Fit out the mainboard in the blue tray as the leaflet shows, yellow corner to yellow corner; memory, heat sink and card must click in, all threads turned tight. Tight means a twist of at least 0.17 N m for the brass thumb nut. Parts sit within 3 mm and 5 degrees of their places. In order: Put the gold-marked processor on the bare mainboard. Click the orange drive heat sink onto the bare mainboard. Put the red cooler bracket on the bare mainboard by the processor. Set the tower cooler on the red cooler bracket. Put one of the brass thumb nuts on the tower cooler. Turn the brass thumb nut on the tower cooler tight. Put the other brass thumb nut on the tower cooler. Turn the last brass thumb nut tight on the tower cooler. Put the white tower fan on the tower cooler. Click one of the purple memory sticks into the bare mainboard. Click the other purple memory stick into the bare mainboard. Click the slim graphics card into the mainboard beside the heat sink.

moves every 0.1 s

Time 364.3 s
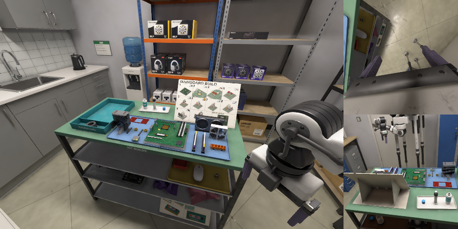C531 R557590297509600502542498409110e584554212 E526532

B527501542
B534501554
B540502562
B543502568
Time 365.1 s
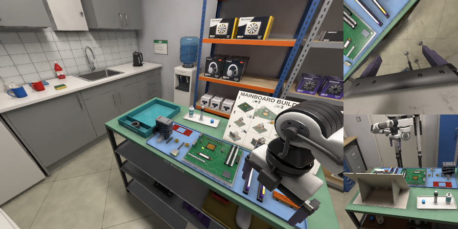C532 R557590296509600502542498409110e584553213 E526532

B532501552
B525501541
B517501528
B508500513
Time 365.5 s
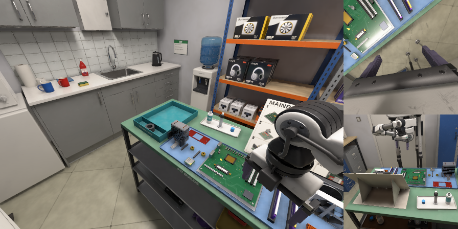C532 R557590296509600502542498409110e584553212 E526532

hold
hold
hold
hold
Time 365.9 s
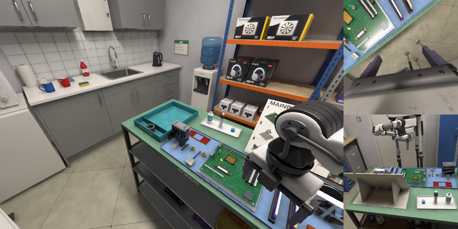C532 R557590296509600502542498409110e584553213 E526532

hold
hold
E496501
E476507
E445517
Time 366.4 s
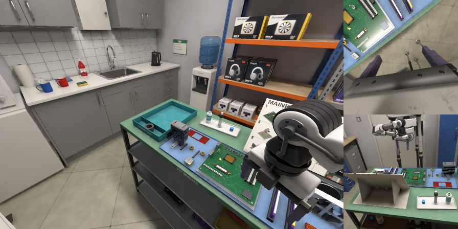C532 R556590298509600502545498411110e585553215 E525532

E412527
E391533
E388534
E405528
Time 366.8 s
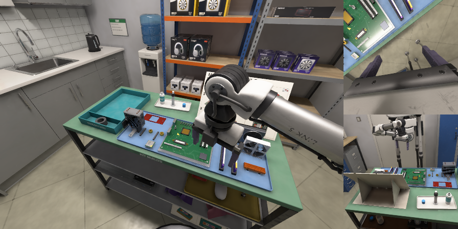C539 R523587317507600506577498436110e582551253 E501539

E438518
hold
hold
hold
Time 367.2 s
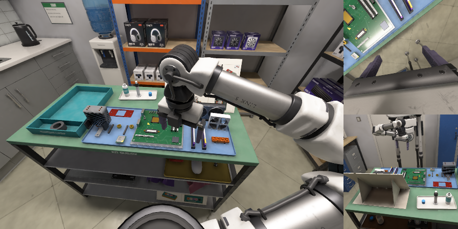C543 R504586321506600507588498453110e576549271 E489543

hold
hold
hold
R491505504500499500460
R479510508500498501460
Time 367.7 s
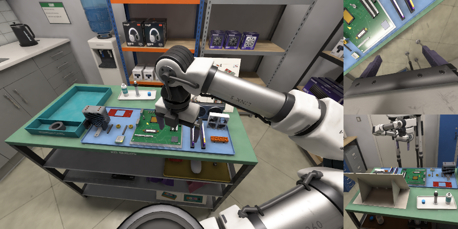C543 R501587322506600507589498455110e575549273 E489543

R466517514500496502460
R457521519502494503500
R450524523509492505500
R447526525516491507460e483509536
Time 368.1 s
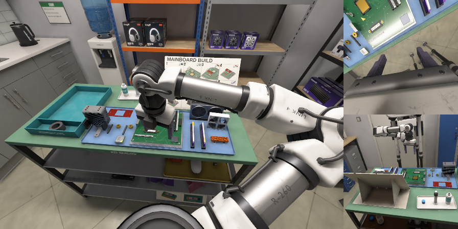C543 R482597331500599515593506464075e568548288 E489543

R445526526520491508471e482511535
R444525527520490508500
R444525525514490506500
R445525522505490503500
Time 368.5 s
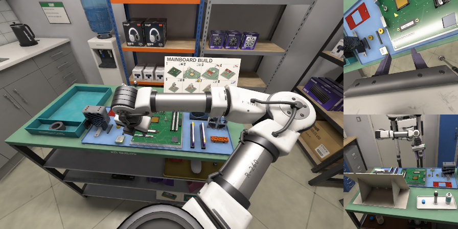C543 R458608342488593536596520480054e557551305 E489543

R447527519491490497500
R450528516479491492500
R458529513477493490500e437518544
R467528509481495491500
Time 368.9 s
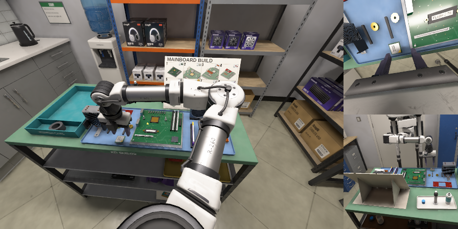C543 R439621348496600508599505488054e533556325 E489543

R480525505488497494500
R490520503495498498500
R497511501499499500500
hold
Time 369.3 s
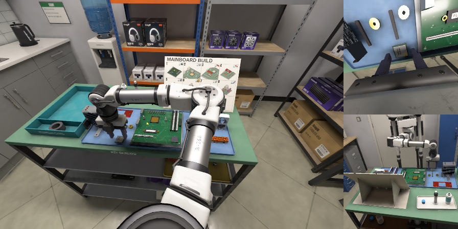C543 R435628349500600500600500490054e524562331 E489543

R500500500
hold
R500501500
R500505500
R500509501499499500500
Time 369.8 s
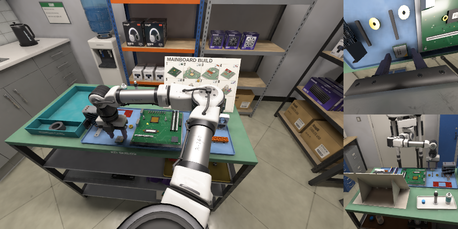C543 R435628349500600500600500490054e524562331 E489543

R500509501
R500507500
R500505500
R500503500
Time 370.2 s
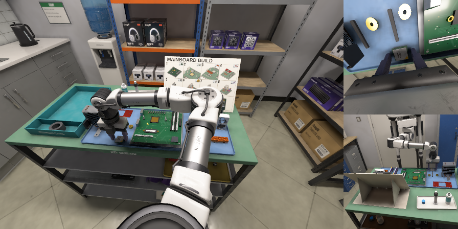C543 R435632349500600499600500491054e524564331 E489543

hold
hold
R500500500500500500481
hold
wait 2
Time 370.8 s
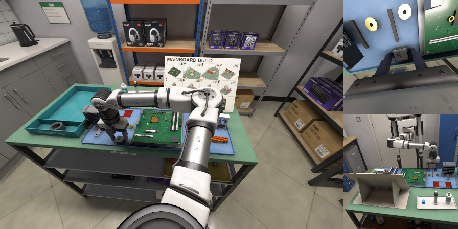C543 R435632349500600499600500491050e524564331 E489543

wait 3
R500500500500500500495
hold
hold
R501489501500503500500
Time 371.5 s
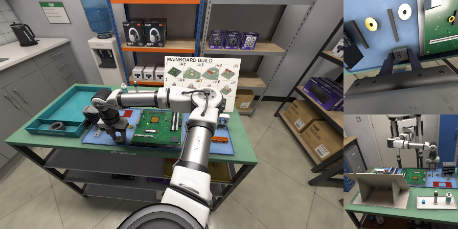C543 R435632349500600499600500491039e524564331 E489543

R503478503500508500500
R511470509500517500500
R520470516500527500500
R530477524500537500500
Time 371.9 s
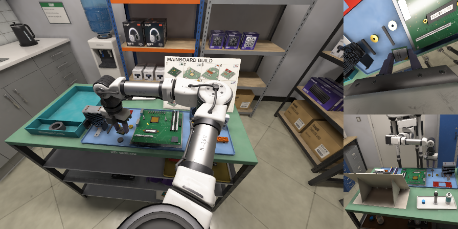C543 R441620355499600500592500460039e527558329 E489543

R538487529500543499500
R541495532500546499500
R541499533500547500500e519497489
R541502533500546500500
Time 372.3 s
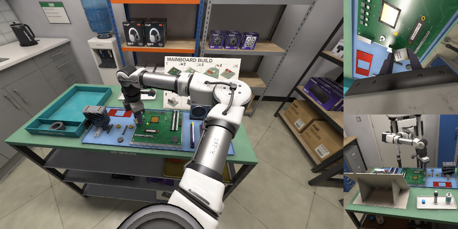C543 R456617367500600500553500415039e536554323 E489543

R541503533500544500500
R536507529500537500500
R529513523500528500500
R517518514501518499500
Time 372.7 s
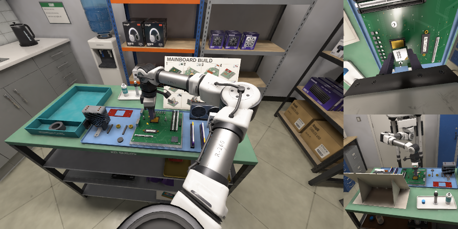C543 R473622380500600500497500400039e541554320 E489543

R507518506501510499500
R501511501500504500500
hold
R500500500
hold
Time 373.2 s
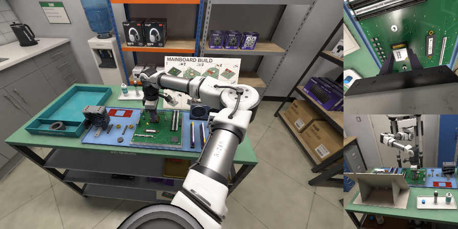C543 R474626380500600500491500400039e541556321 E489543

hold
R502503500
R503506500501500499500
R502507500
R500505500
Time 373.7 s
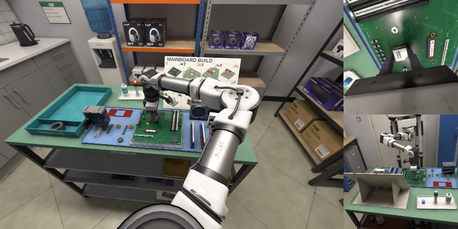C543 R474628380501600501491501400039e542557320 E489543

R500504500
R500503500
R500502500
R500502500
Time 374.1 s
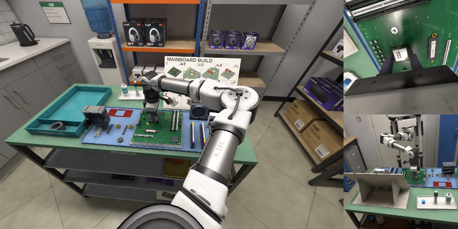C543 R474629380501600501491501400039e542557321 E489543

hold
hold
R500500500500500500510
hold
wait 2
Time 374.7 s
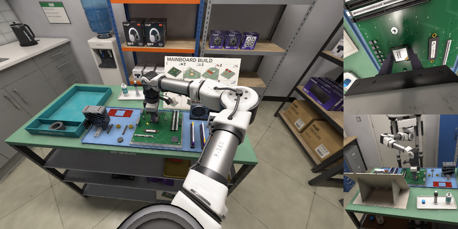C543 R474629380501600501491501400048e542557321 E489543

hold
hold
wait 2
R501489500502498500500
R504477500505495500500
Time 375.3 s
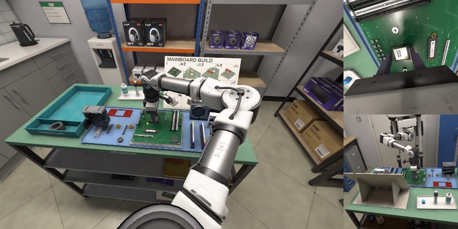C543 R475626380501600503493503400049e542556320 E489543

R514470497511490500500
R525470494518485499539
R539478489523480496500e547491453
R549487486526476492500e555508444
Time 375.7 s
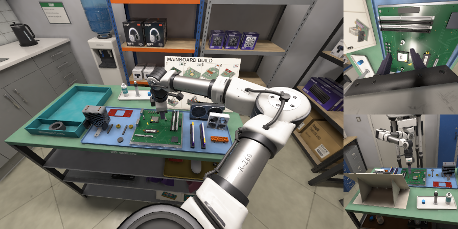C543 R488615377501595531519530406056e556549306 E489543

R556495482522472487500e548508440
R559500479514471481500
R560504477505470477500
R560505475498470476500e521500449
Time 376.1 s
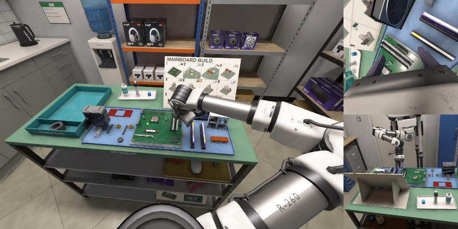C543 R513615368508587548565532431088e573550280 E489543

R560505474494471478500e519507450
R560505474492471480500e514503449
R559505474493471484500e511502444
R556505475495472489500
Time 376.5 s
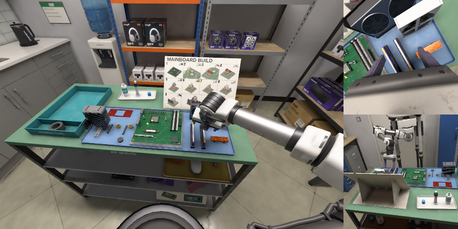C543 R539617356511589544593506465088e579552257 E489543

R550508479499476493500
R542511483503481496500
R527515489503487497500
R513517495502492497500
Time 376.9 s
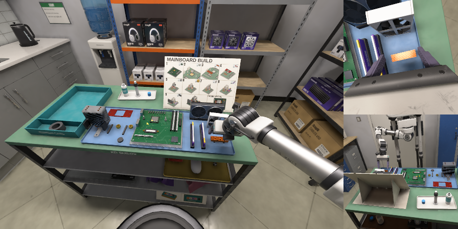C543 R553623350505587549599501489088e581559237 E489543

R504512499
hold
R501500500501500500500
hold
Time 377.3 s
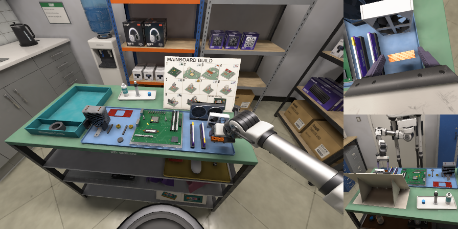C543 R554625350505586550600500491088e581561235 E489543

R500500500
hold
R499504500
R498509499
R499511499
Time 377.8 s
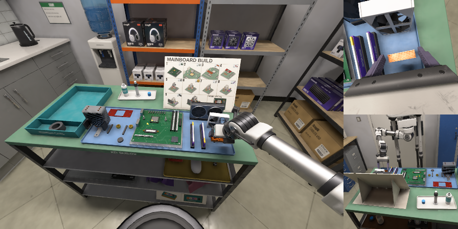C543 R554626350505586550600500491088e581562235 E489543

R500511500500501500500
R500508500
R500504500
R500501500
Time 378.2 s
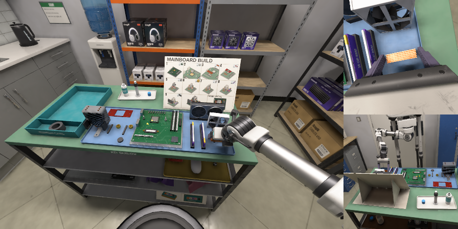C543 R554630350505586550600500491088e582564236 E489543

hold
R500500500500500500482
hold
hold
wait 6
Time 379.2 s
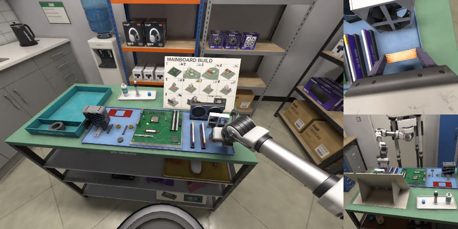C543 R554630350505586550600500491079e582564236 E489543

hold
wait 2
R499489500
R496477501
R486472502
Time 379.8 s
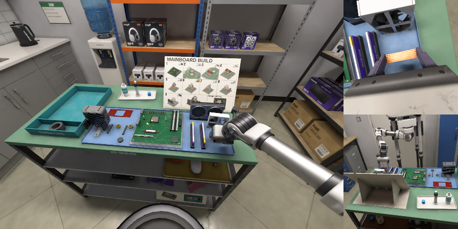C543 R553625350505586550600500490079e581562236 E489543

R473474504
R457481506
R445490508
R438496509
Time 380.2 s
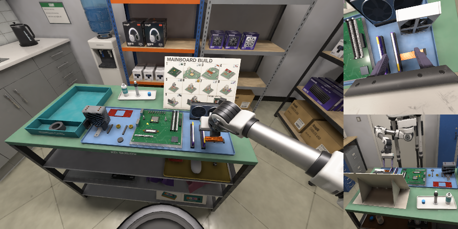C543 R536617352505586550600500490070e581555246 E489543

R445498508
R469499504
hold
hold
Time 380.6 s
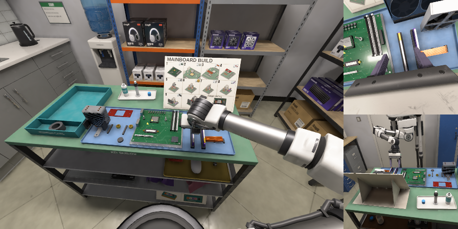C543 R521616354505586550600500490070e579552258 E489543

R510499498496490495469
R519499497491480489500
R525498496487472485500
R526498495485466484500e501502499
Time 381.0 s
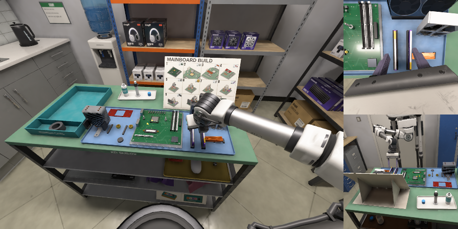C543 R528616353506591541598486517054e578549257 E489543

R526498495484462485500e504513503
R524499495484461487500e502509506
R523502495483460489500e500503509
R522505494483460490500
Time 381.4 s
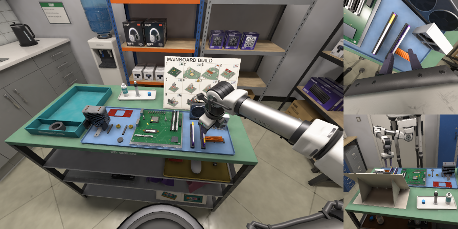C543 R538615351506597524574479564039e579552259 E489543

R521511495484460492500
R519516495484461495500
R512519496486467497500
R506518498490476498500
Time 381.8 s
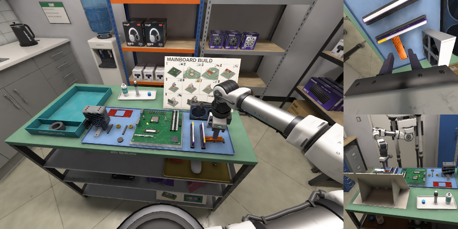C543 R546622349507600502519496598039e579555264 E489543

R502511499495487499500
hold
R500500500
R500500500
R500501500
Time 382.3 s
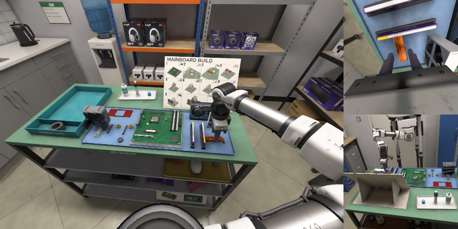C543 R547625348508600499507501600039e579557266 E489543

R502506500499501500500
R503511500499502500500
R502515500
R501515500
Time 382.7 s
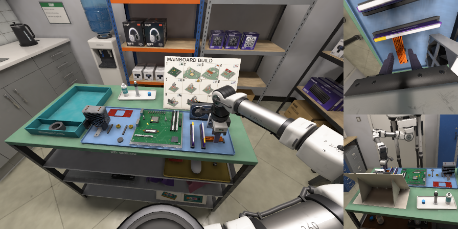C543 R548628348508600498509502600039e579558267 E489543

R500511500
hold
R500502500
R500500500500500501474
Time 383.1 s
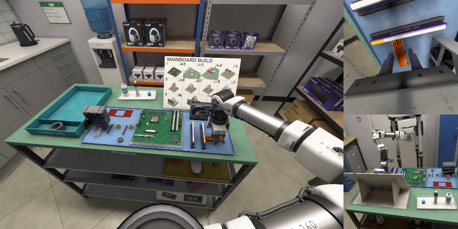C543 R548632348508600498509502600039e580560267 E489543

R500500500
R500500500500500500500
hold
hold
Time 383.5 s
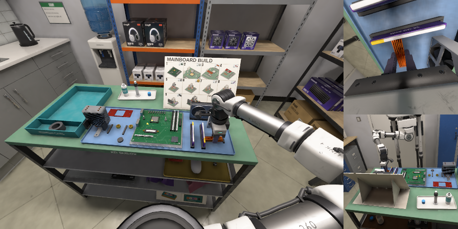C543 R548632348507600498509502600022e580560267 E489543

hold
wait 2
R500489500
R498476501
R492464502
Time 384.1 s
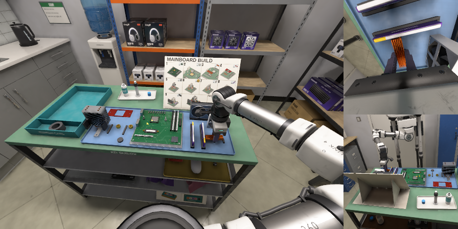C543 R548627348507600498509502600022e579558267 E489543

R483458503501500501500
R469462504
R456470506500500501500
R446482509500500501500
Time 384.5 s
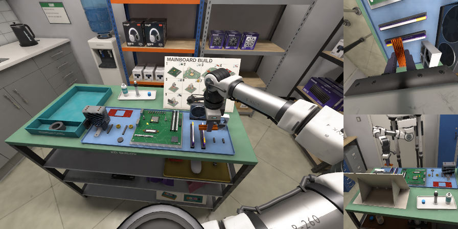C543 R538613350506600499509501600022e575549272 E489543

R440493509500500502500
R438501509500500502500
R438506509501500503500
R438509510
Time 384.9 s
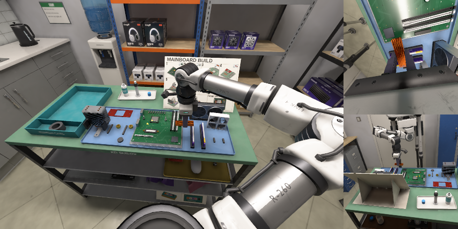C543 R512610354504600499509501600022e568547288 E489543

R438510510501500502500
R439510509
R441512508500500502500
R450515508
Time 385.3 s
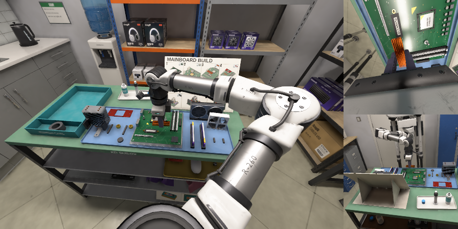C543 R482615358502600499509500600022e555548306 E489543

R462519506501500502500
R477520503
R491519501
R498512500
